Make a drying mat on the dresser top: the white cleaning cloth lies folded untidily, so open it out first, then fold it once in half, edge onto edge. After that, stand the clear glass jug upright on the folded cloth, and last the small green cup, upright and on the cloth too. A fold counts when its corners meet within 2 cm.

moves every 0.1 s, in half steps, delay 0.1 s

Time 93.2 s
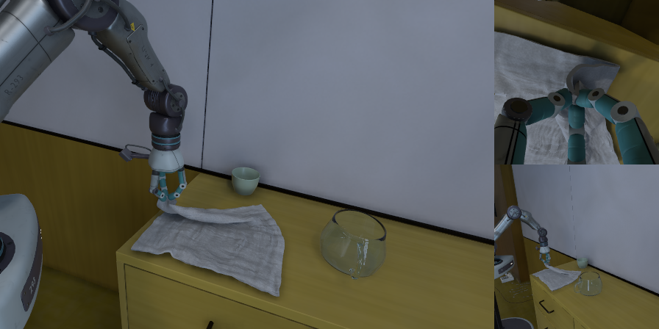C524 R465597390500600500546500589003t500491620i505503622m492505620e443497356

R487538456
R491530465
R494516480
hold
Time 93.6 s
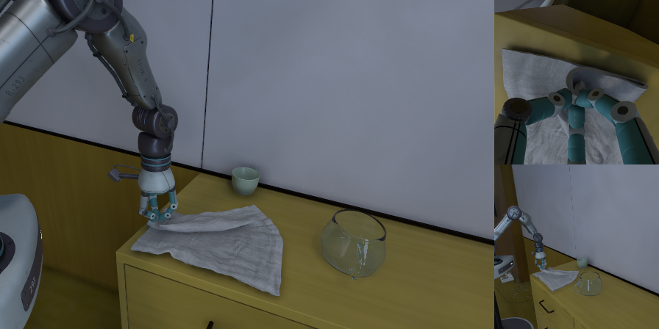C524 R462603383500600500546500589003t500491620i505503622m492505620e445498356

hold
hold
R505498487
R509498479500502502500
R505498485
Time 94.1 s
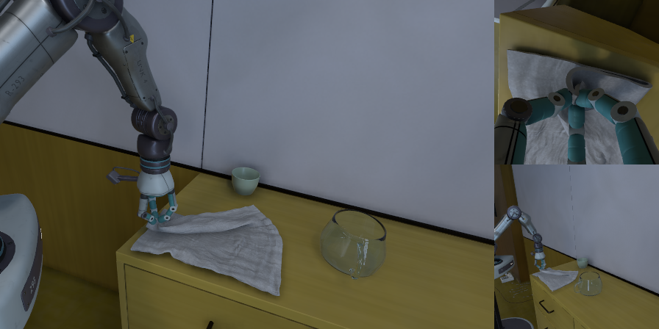C524 R463603381500600500547500588003t500491620i505503622m492505620e445497355

R503498495
R500498498500500500500
hold
Rt500527479i467481460
Rt500518487i475486474m524486479
Rt500499498i497498494m504498496
Rt500485502i516509501m488507502
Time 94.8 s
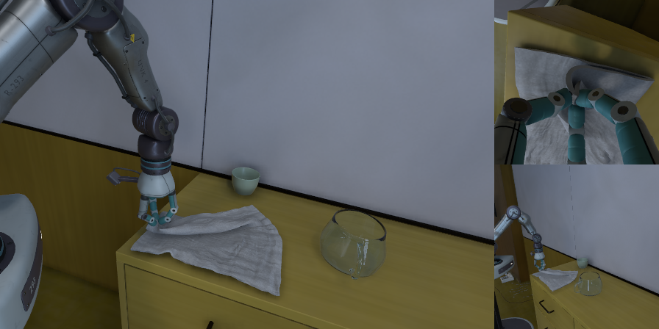C524 R463603380500600499547501588004t500490620i505503622m492505620e446497355

Rt500482503i519511502m484509503
Rt500482503i521512502m482510503
Rt500492502i511506502m491505502
Rt500499500i503502500
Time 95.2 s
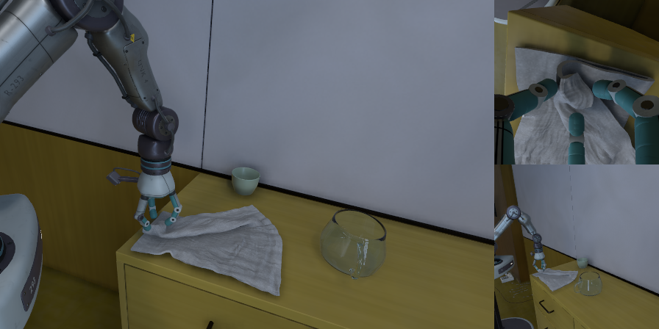C524 R463603380500600499547501588043t500471623i524514623m476514623e446497355

Rm501499500
hold
Rt500501500
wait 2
R500478498t500502499i497498499m504498499
